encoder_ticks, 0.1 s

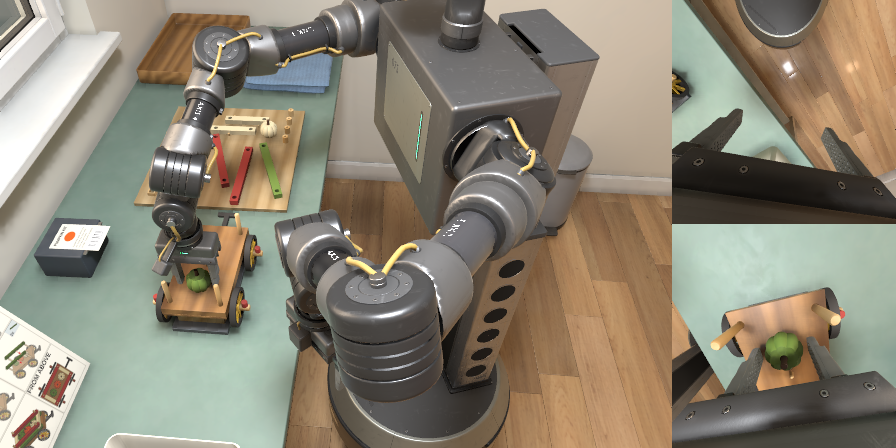R joints 94 -10 -116 64 -67 15 -85, 557 25 876, 0 -1 -100, 95 -32 0, 62. L joints 114 45 -126 140 -65 -3 -157, 364 298 940, 0 0 -100, -41 91 0, 110. Torso joints 741. Base. Camera 451 776 1761, -17 -67 -72, -97 24 0
3118,1929,725,2779,1281,2218,1085,62,3340,2559,614,3640,1307,2010,262,110,741,0,0,2048

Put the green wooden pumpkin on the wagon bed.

3118,1929,725,2780,1281,2217,1086,62,3340,2559,614,3641,1307,2010,262,110,741,0,0,2048
